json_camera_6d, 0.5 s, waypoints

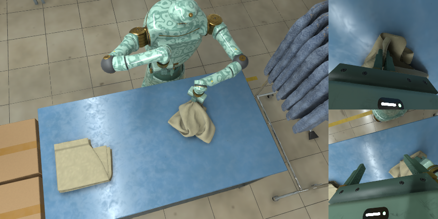R -15 -200 1492, -6 42 91, 96 -22 16, 110. L 195 -50 1652, -7 42 90, 83 53 -19, 6. Base. Camera 1497, 6 -42 -91
{"right": {"position": [-0.015, -0.200, 1.492], "rotation": [-0.266, -0.881, 0.391, 0.962, -0.220, 0.161], "gripper": 0.110}, "left": {"position": [0.195, -0.050, 1.652], "rotation": [0.561, -0.734, 0.383, 0.825, 0.533, -0.186], "gripper": 0.006}, "base": [0.000, 0.000, 0.000]}

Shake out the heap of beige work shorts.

{"right": {"position": [-0.015, -0.200, 1.492], "rotation": [-0.266, -0.881, 0.391, 0.962, -0.220, 0.161], "gripper": 0.110}, "left": {"position": [0.199, -0.071, 1.605], "rotation": [0.559, -0.738, 0.377, 0.827, 0.531, -0.186], "gripper": 0.005}, "base": [0.000, 0.000, 0.000]}
